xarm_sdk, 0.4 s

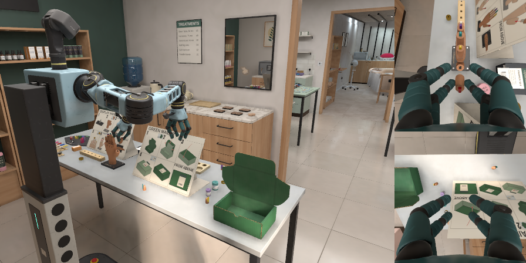R 340 -431 1114, 0 0 -100, 0 100 0, 31, tips 19 -24 131, 19 24 131, -19 24 131, -19 -24 131. L 375 56 1008, -1 57 -82, 100 1 -1, 32, tips 19 24 131, 19 -24 131, -19 -17 134, -19 15 134. Base. Camera -571 -1219 1515, 76 57 -30, 59 -80 -1
right.set_servo_cartesian([340.3, -431.4, 1114.3, 180.0, -0.1, 180.0])
right.set_gripper_position(239)
right.move_thumb(18.6, -23.8, 131.1)
right.move_index(18.6, 23.9, 131.1)
right.move_middle(-18.6, 23.9, 131.1)
right.move_ring(-18.6, -23.9, 131.1)
left.set_servo_cartesian([375.3, 55.7, 1008.1, -179.5, -34.6, 90.0])
left.set_gripper_position(241)
left.move_thumb(18.6, 24.0, 131.0)
left.move_index(18.6, -23.9, 131.1)
left.move_middle(-18.6, -16.8, 134.2)
left.move_ring(-18.6, 15.5, 134.0)
base.move(0.0, 0.0, 0.0)

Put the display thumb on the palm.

right.set_servo_cartesian([340.2, -430.6, 1114.5, 180.0, 0.0, 180.0])
right.set_gripper_position(240)
right.move_thumb(18.6, -23.9, 130.7)
right.move_index(18.6, 24.0, 130.6)
right.move_middle(-18.6, 24.0, 130.6)
right.move_ring(-18.6, -24.0, 130.6)
left.set_servo_cartesian([374.9, 68.7, 971.4, -180.0, -35.0, 89.9])
left.move_thumb(18.6, 24.1, 131.0)
left.move_middle(-18.6, -3.3, 129.9)
left.move_ring(-18.6, 2.7, 129.9)
base.move(0.1, 0.1, 0.0)
